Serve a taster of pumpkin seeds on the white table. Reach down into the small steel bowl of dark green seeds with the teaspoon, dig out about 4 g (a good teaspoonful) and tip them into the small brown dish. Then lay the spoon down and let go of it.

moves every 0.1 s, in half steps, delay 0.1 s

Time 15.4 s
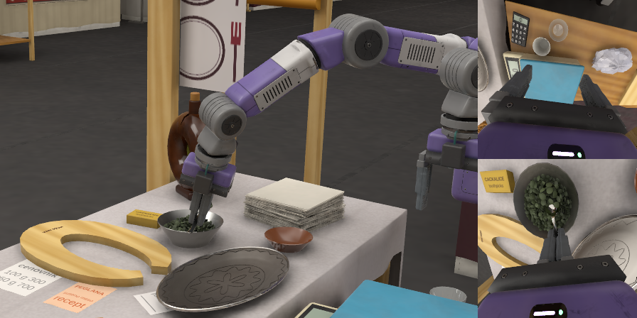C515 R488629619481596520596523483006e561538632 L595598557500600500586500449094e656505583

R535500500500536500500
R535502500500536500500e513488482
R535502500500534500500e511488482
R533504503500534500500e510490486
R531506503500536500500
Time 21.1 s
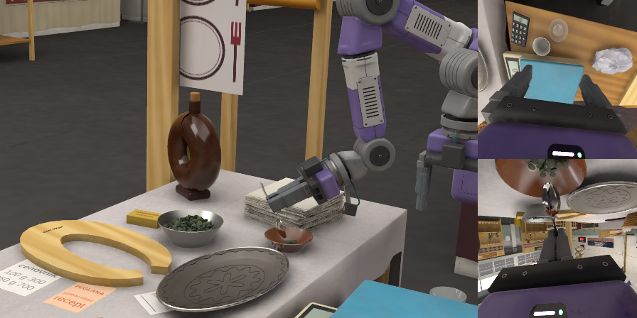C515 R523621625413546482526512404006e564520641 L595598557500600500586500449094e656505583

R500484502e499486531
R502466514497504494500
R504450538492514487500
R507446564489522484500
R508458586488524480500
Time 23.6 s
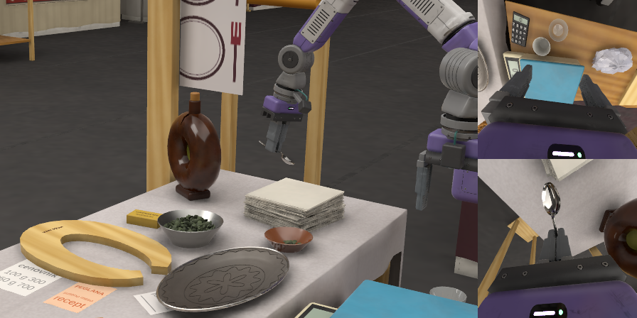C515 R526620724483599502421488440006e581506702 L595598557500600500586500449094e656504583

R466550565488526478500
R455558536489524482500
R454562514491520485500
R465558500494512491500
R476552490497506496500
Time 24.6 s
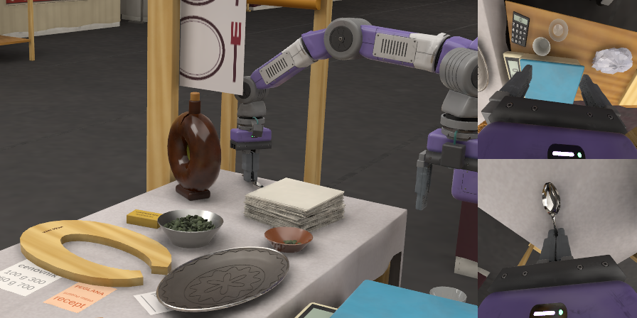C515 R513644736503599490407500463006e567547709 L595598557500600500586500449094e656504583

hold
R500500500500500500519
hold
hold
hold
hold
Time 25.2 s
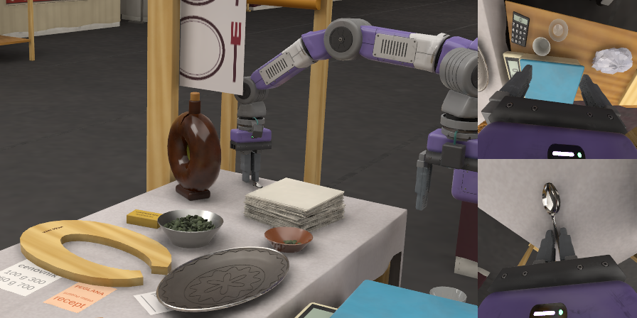C515 R513644736503599491407500463021e567547709 L595598557500600500586500449094e656504583

hold
hold
R500496500
R500490502
R502476502
R504462501500500498517
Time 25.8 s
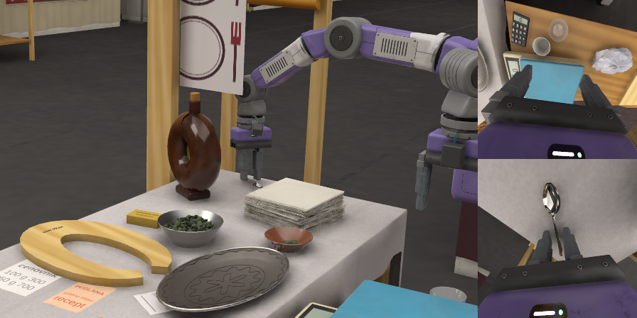C515 R514642737504599490407500463025e567547709 L595598557500600500586500449094e656504583

R509448503
R512438502500500500534
R525432504
R539430502500500500540
R549434502500500500528
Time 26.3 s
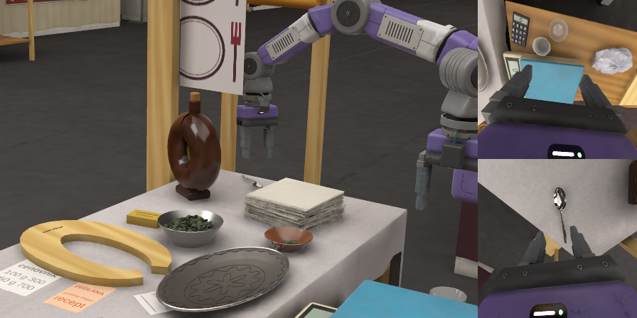C515 R518627737504600491407500463056e570532708 L595598557500600500586500449094e656504583

R551440502498500500531
R541456501
R526472500500500498500
R512486500
hold
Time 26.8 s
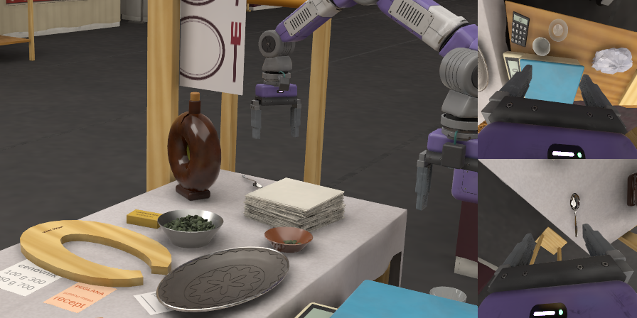C515 R528614737504599490407500463094e577515707 L595598557500600500586500449094e656504583

hold
hold
R500500500
hold
hold
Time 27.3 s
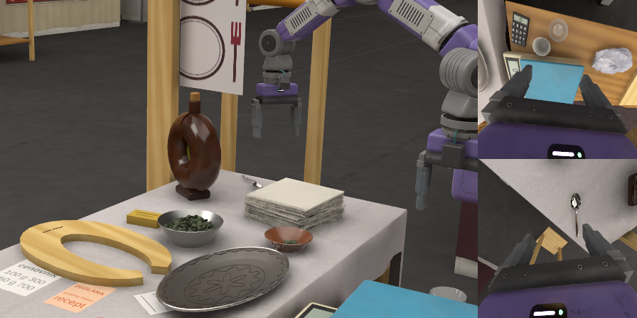C515 R529614738504599490407500463094e578515707 L595598557500600500586500449094e656504583

hold
hold
hold
hold
hold
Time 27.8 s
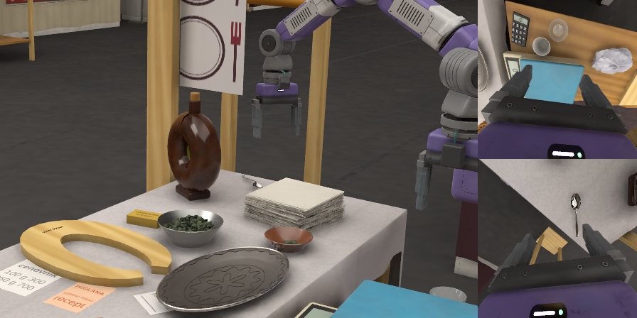C515 R529614738504599490407500463094e578515707 L595598557500600500586500449094e656504583

done
